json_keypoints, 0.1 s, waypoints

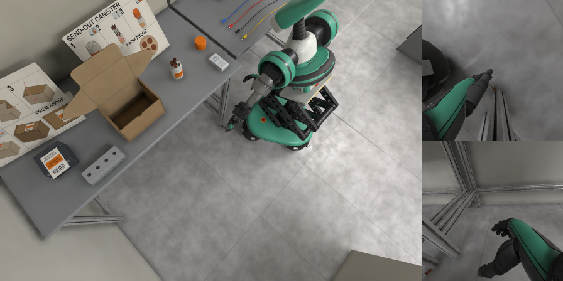R 385 -26 257, 6 66 -75, 99 -16 -6, 85, tips 15 -3 124, 21 96 126, 4 97 126, -12 97 122, -28 97 106. L 325 332 138, 82 2 -57, 57 -2 82, 27, tips 55 -104 74, 26 -141 100, 5 -151 104, -17 -145 97, -40 -123 86. Base. Camera -98 976 1846, 21 -25 -94, -72 -69 2
{"right": {"points": [377.6, -105.7, 346.4, 333.4, -17.9, 260.1, 436.5, -34.5, 253.8], "thumb": [14.9, -3.0, 124.3], "index": [21.1, 96.4, 125.9], "middle": [4.0, 96.7, 125.6], "ring": [-12.3, 97.1, 121.5], "little": [-28.2, 97.0, 105.7]}, "left": {"points": [226.4, 330.0, 207.0, 338.3, 331.4, 157.6, 311.1, 332.5, 118.8], "thumb": [55.4, -103.7, 74.3], "index": [26.1, -141.0, 100.2], "middle": [4.6, -151.2, 104.2], "ring": [-17.3, -144.7, 97.1], "little": [-40.3, -122.6, 85.6]}, "base": [0.0, 0.0, 0.000]}

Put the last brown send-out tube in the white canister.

{"right": {"points": [377.5, -106.6, 346.5, 332.4, -18.0, 260.9, 436.8, -34.3, 254.5], "thumb": [14.8, -3.8, 124.3], "index": [21.0, 96.5, 125.8], "middle": [4.0, 96.6, 125.6], "little": [-27.8, 97.5, 106.4]}, "left": {"points": [231.5, 328.6, 207.9, 343.7, 330.7, 160.1, 319.4, 331.8, 123.5], "thumb": [55.8, -104.2, 74.2], "index": [26.9, -142.9, 97.5], "middle": [4.4, -143.4, 111.9], "ring": [-17.2, -144.8, 97.1]}, "base": [-0.5, -0.3, 0.000]}
